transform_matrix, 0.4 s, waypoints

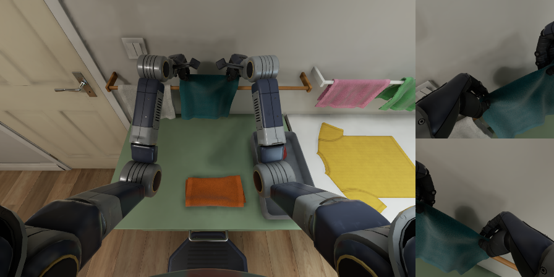R 692 -86 1143, 33 21 -92, 94 0 34, 2, tips 16 38 123, 21 55 125, 4 55 125, -13 56 121, -28 53 109. L 692 84 1143, 32 -21 -92, -94 0 -33, 2, tips 15 -40 123, 21 -58 125, 4 -56 124, -12 -55 120, -27 -55 109. Base. Head 0 55. Camera 107 0 1559, 57 0 -82, 0 -100 0
right matrix: -0.071 0.941 0.331 0.692 0.977 -0.001 0.212 -0.086 0.199 0.338 -0.920 1.143; gripper: 0.002; thumb: 0.016 0.038 0.123; index: 0.021 0.055 0.125; middle: 0.004 0.055 0.125; ring: -0.013 0.056 0.121; little: -0.028 0.053 0.109
left matrix: -0.071 -0.943 0.325 0.692 -0.977 0.001 -0.211 0.084 0.199 -0.332 -0.922 1.143; gripper: 0.002; thumb: 0.015 -0.040 0.123; index: 0.021 -0.058 0.125; middle: 0.004 -0.056 0.124; ring: -0.012 -0.055 0.120; little: -0.027 -0.055 0.109
base: 0.000 0.000 0.000
head: 0.000 0.961

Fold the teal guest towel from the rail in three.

right matrix: -0.060 0.957 0.284 0.673 0.977 -0.002 0.212 -0.086 0.203 0.291 -0.935 1.174; gripper: 0.000; thumb: 0.018 0.059 0.114; index: 0.020 0.041 0.120; middle: 0.004 0.048 0.122; ring: -0.013 0.055 0.121; little: -0.028 0.052 0.109
left matrix: -0.062 -0.957 0.284 0.673 -0.977 0.000 -0.212 0.084 0.203 -0.291 -0.935 1.174; gripper: 0.000; thumb: 0.018 -0.059 0.115; index: 0.020 -0.045 0.120; middle: 0.004 -0.052 0.122; ring: -0.012 -0.056 0.121; little: -0.027 -0.054 0.109
